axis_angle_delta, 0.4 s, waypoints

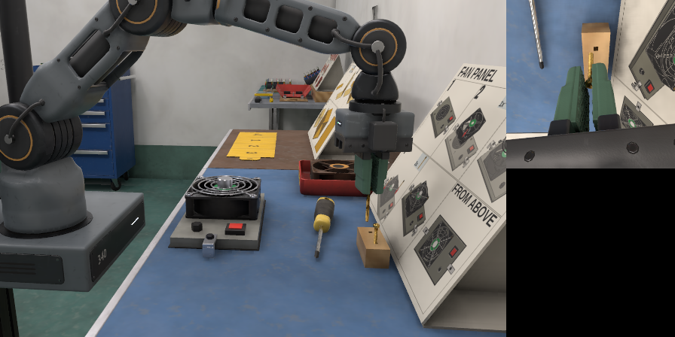R 615 -114 103, 0 0 -100, 98 18 0, 8. Base. Camera 503 -768 288, -8 97 -25, 100 9 1

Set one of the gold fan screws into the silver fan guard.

position: -11.9 8.3 3.6; rotation: -0.01 0.01 1.00 9.5; gripper: 0.0
base: 0.0 0.0 0.0
